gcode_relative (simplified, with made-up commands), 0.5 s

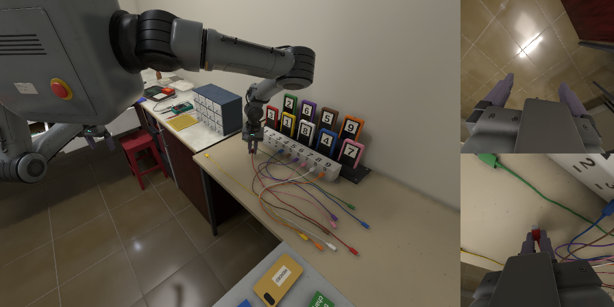R 351 -427 46, -1 0 -100, -2 -100 0, 15. L 247 304 85, 0 0 -100, 0 -100 0, 94. Base. Camera -455 -503 672, 76 18 -62, 19 -98 -5

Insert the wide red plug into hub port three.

T1 G91 G1 X22.2 Y-40.5 Z-0.4 A0.0 B0.0 C-19.2 S0.0
